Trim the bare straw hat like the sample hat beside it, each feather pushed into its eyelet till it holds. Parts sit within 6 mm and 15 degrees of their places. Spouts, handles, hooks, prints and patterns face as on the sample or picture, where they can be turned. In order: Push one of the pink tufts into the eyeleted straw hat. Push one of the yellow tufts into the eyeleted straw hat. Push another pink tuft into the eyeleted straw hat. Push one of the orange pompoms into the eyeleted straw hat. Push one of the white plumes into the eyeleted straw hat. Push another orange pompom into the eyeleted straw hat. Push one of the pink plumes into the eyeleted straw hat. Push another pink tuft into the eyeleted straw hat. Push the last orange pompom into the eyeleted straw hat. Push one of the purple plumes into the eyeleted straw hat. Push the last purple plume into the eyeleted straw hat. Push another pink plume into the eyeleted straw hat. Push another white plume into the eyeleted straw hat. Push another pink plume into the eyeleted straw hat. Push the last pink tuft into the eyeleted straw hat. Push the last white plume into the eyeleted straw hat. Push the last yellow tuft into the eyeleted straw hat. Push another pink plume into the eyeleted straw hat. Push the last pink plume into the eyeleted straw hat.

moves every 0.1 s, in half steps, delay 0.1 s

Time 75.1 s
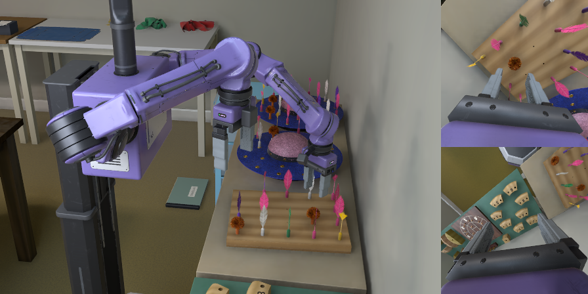C527 R507632501500600500555500584094e433604472 L570707582500600500439500579050e522625646

L502604501
L502598501
L499578502500500500494e501550487
L498550499
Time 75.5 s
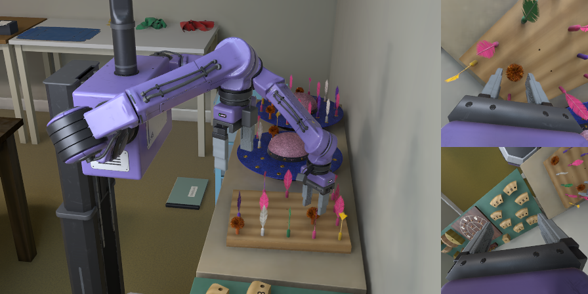C527 R507632501500600500555500584094e433604472 L570722582500600500439500579046e522634643

L499528502
hold
hold
hold
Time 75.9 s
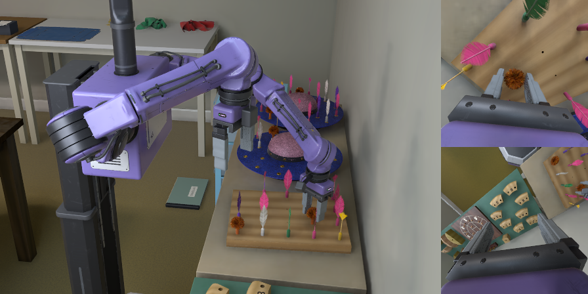C527 R507632501500600500555500584094e433604472 L570726582500600500439500579044e522637642

L500500500500500500488
hold
hold
hold
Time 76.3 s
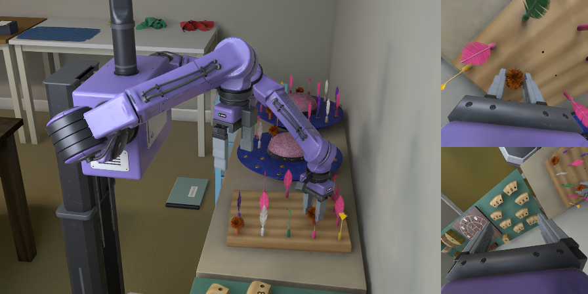C527 R507632501500600500555500584094e433604472 L570726582500600500439500579036e522637642

L500498500500500500490
L500498500500500500490
L500498500500500500490
L500500500500500500490
